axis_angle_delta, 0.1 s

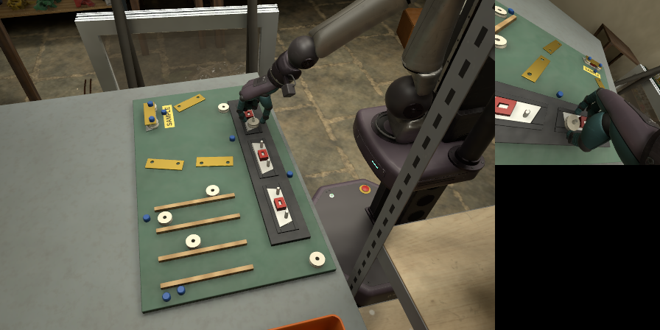R 458 -88 49, 0 0 -100, 94 -34 0, 21, tips 15 22 124, 16 71 126, 6 45 63, -10 43 56, -22 42 51. Base. Camera 655 669 737, -15 -65 -75, -97 23 1

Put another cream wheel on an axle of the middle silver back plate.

position: 0.5 0.7 1.9; rotation: -0.05 0.07 1.00 0.5; gripper: 2.7; thumb: -0.1 -0.4 0.0; index: 0.0 0.4 0.0; middle: 0.0 -0.2 0.7; ring: 0.0 -0.1 0.5; little: 0.0 -0.1 0.4
